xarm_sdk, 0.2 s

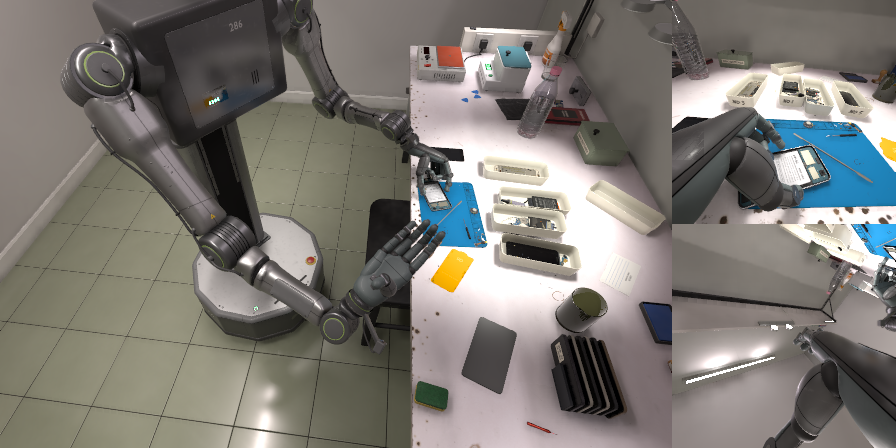R 738 -53 1073, 20 11 97, 6 99 -13, 114, tips 18 -44 125, 25 155 125, 5 154 126, -15 155 122, -37 148 100. L 555 412 779, 49 -38 -79, -60 -80 1, 42, tips 18 -14 149, 18 -97 149, 8 -52 88, -12 -48 79, -25 -46 71. Camera 912 -456 1658, -44 47 -77, 74 67 -1
right.set_servo_cartesian([738.0, -53.1, 1073.1, -7.3, 10.8, -4.7])
right.set_gripper_position(850)
right.move_thumb(18.0, -43.6, 125.3)
right.move_index(25.0, 154.7, 125.4)
right.move_middle(4.5, 154.2, 126.0)
right.move_ring(-15.1, 155.2, 121.6)
right.move_little(-36.7, 148.2, 100.0)
left.set_servo_cartesian([555.5, 411.9, 778.8, 178.9, -38.2, -36.1])
left.set_gripper_position(314)
left.move_thumb(18.1, -14.3, 148.5)
left.move_index(17.9, -97.0, 149.2)
left.move_middle(7.7, -51.5, 88.4)
left.move_ring(-11.8, -48.1, 78.7)
left.move_little(-25.2, -46.3, 70.9)

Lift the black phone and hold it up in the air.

right.set_servo_cartesian([738.1, -53.0, 1073.0, -7.3, 10.8, -4.7])
right.move_thumb(17.3, -43.3, 124.9)
right.move_index(24.9, 153.9, 125.5)
right.move_middle(4.6, 154.2, 126.0)
right.move_ring(-15.0, 155.7, 122.1)
right.move_little(-37.3, 149.5, 98.1)
left.set_servo_cartesian([555.6, 412.1, 770.8, 178.9, -38.2, -36.1])
left.move_thumb(18.3, -14.4, 148.5)
left.move_index(18.0, -96.7, 149.3)
left.move_middle(7.7, -51.4, 88.6)
left.move_ring(-11.9, -48.1, 78.8)
left.move_little(-24.9, -46.3, 70.9)
